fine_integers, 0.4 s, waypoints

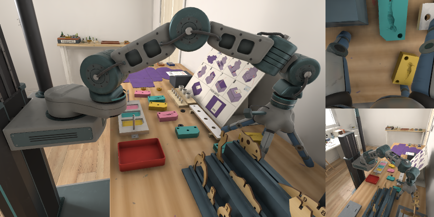R 665 -273 820, -3 3 -100, 74 68 0, 160, tips 0 -93 158, 124 0 138, 0 94 157, -124 0 138. Base. Camera 233 -639 1186, 23 86 -46, 97 -23 5
66497,-27297,82005,-12460,-28358,-268,16040,0,-9331,15762,12420,0,13795,0,9394,15744,-12424,0,13792,0,0,0

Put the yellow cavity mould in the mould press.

66869,-27033,82764,-12456,-28350,-253,14518,0,-8114,15772,12362,0,13847,0,8127,15757,-12363,0,13846,1,0,1
